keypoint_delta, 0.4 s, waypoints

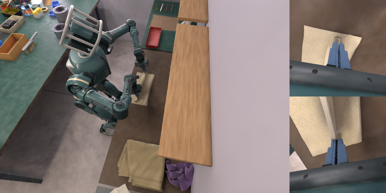R -58 1088 685, 24 97 -4, 95 -24 -18, 2. L -2 1087 949, 24 97 -4, 96 -24 -16, 2. Base. Camera 1929, 0 85 53, 100 0 0

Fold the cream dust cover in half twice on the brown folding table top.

R470525506496502501504500499 L471526507505499500496502502 B500500500
